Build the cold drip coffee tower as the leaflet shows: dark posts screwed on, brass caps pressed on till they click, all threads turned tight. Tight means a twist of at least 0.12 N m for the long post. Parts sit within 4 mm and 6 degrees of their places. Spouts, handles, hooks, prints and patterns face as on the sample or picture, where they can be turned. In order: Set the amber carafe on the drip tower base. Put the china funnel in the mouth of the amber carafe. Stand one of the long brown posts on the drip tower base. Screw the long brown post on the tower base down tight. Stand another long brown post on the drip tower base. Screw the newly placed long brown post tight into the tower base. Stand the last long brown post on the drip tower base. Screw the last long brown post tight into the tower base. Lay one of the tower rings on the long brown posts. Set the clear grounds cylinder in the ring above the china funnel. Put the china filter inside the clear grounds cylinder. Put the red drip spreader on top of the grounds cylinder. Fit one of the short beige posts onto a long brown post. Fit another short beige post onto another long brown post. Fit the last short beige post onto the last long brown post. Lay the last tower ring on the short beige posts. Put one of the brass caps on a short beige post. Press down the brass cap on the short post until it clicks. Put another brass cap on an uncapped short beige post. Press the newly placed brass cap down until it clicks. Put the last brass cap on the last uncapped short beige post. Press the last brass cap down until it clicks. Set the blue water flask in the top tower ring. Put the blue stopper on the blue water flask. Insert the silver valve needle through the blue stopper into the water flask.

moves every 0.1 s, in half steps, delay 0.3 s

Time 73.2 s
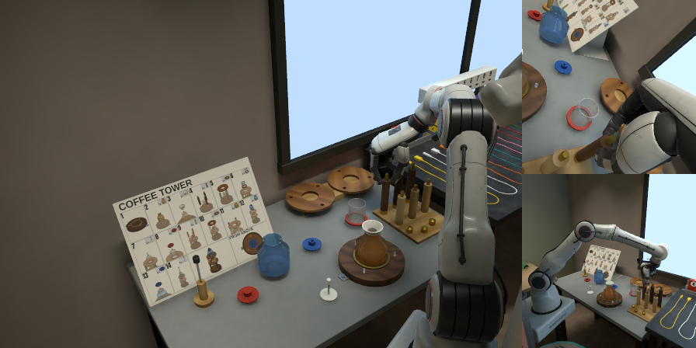C531 R589694555500600500402500521008t521546677i522586678m509564589r485560580l469559572e599601456

R490426484501492499500
R479422470500486500500
R464422453500480500500
R454434438500476500500
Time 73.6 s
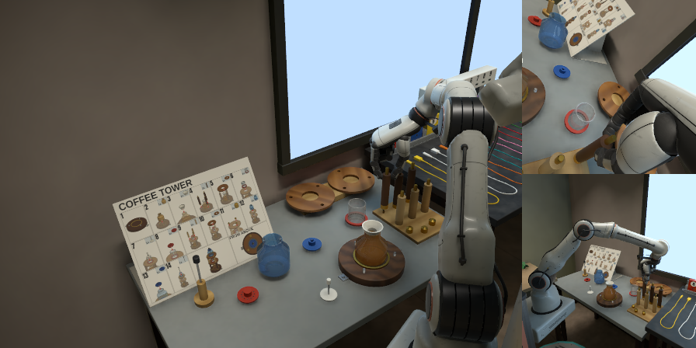C531 R588686554500600501402500519008t521546677i522586678m509564589r485560579l469559572e598599455

R446446427497474500500
R443458421497472500500
R439472417497472500500
R437484415497472500500
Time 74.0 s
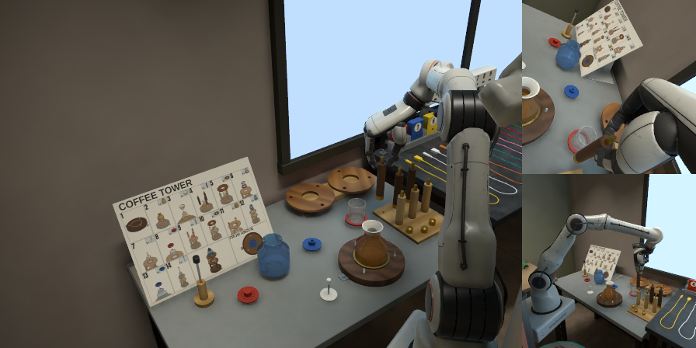C531 R580671543500600502400500504008t521546677i522586678m509564589r485560579l469559572e594592447

R439504417496472501500
R442522420496474501500
R452544432496478501500
R463558449497482500500
